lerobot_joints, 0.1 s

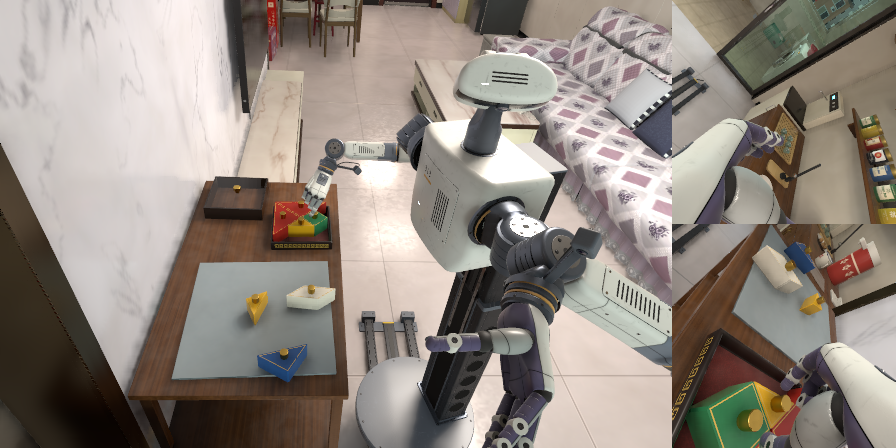R joints -45 38 44 108 93 -69 -95, 290 -487 110, 30 -11 -95, 46 89 4, 31, tips 15 15 124, 15 78 125, 7 44 74, -10 39 63, -21 39 59. L joints 83 110 -45 136 -128 84 -13, 400 528 636, 99 11 -7, 13 -92 36, 96, tips 15 12 123, 21 -106 124, 4 -106 125, -13 -107 122, -28 -104 102. Torso joints 806. Base. Camera 611 708 1048, -25 -73 -63, -96 29 5
{"right_j1.pos": -44.8, "right_j2.pos": 38.3, "right_j3.pos": 43.7, "right_j4.pos": 108.3, "right_j5.pos": 92.6, "right_j6.pos": -68.7, "right_j7.pos": -95.3, "right_grip.pos": 32, "right_thumb_x.pos": 14.8, "right_thumb_y.pos": 15.0, "right_thumb_z.pos": 124.3, "right_index_x.pos": 15.3, "right_index_y.pos": 78.0, "right_index_z.pos": 125.3, "right_middle_x.pos": 6.6, "right_middle_y.pos": 43.9, "right_middle_z.pos": 73.8, "right_ring_x.pos": -9.6, "right_ring_y.pos": 38.6, "right_ring_z.pos": 63.4, "right_little_x.pos": -21.2, "right_little_y.pos": 39.3, "right_little_z.pos": 58.8, "left_j1.pos": 83.0, "left_j2.pos": 109.5, "left_j3.pos": -44.6, "left_j4.pos": 135.6, "left_j5.pos": -128.3, "left_j6.pos": 84.3, "left_j7.pos": -12.6, "left_grip.pos": 100, "left_thumb_x.pos": 15.0, "left_thumb_y.pos": 12.0, "left_thumb_z.pos": 123.1, "left_index_x.pos": 21.1, "left_index_y.pos": -105.6, "left_index_z.pos": 124.2, "left_middle_x.pos": 3.9, "left_middle_y.pos": -106.2, "left_middle_z.pos": 125.3, "left_ring_x.pos": -12.6, "left_ring_y.pos": -106.9, "left_ring_z.pos": 121.5, "left_little_x.pos": -28.1, "left_little_y.pos": -104.4, "left_little_z.pos": 102.2, "t1.pos": 806.3, "forward.pos": 0.0, "left.pos": 0.0, "turn_left.pos": 0.0}

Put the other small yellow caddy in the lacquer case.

{"right_j1.pos": -43.3, "right_j2.pos": 40.5, "right_j3.pos": 40.3, "right_j4.pos": 113.4, "right_j5.pos": 89.5, "right_j6.pos": -65.9, "right_j7.pos": -87.0, "right_grip.pos": 32, "right_thumb_x.pos": 14.9, "right_thumb_y.pos": 14.8, "right_thumb_z.pos": 124.2, "right_index_x.pos": 14.9, "right_index_y.pos": 78.4, "right_index_z.pos": 125.3, "right_middle_x.pos": 6.6, "right_middle_y.pos": 43.9, "right_middle_z.pos": 74.1, "right_ring_x.pos": -9.6, "right_ring_y.pos": 39.7, "right_ring_z.pos": 64.4, "right_little_x.pos": -21.2, "right_little_y.pos": 39.3, "right_little_z.pos": 59.7, "left_j1.pos": 83.0, "left_j2.pos": 109.4, "left_j3.pos": -44.6, "left_j4.pos": 135.5, "left_j5.pos": -128.4, "left_j6.pos": 84.4, "left_j7.pos": -12.6, "left_grip.pos": 100, "left_thumb_x.pos": 15.0, "left_thumb_y.pos": 12.0, "left_thumb_z.pos": 123.1, "left_index_x.pos": 21.1, "left_index_y.pos": -105.6, "left_index_z.pos": 124.2, "left_middle_x.pos": 3.9, "left_middle_y.pos": -106.2, "left_middle_z.pos": 125.3, "left_ring_x.pos": -12.6, "left_ring_y.pos": -106.9, "left_ring_z.pos": 121.5, "left_little_x.pos": -28.2, "left_little_y.pos": -104.4, "left_little_z.pos": 102.2, "t1.pos": 806.2, "forward.pos": 0.0, "left.pos": 0.0, "turn_left.pos": 0.0}
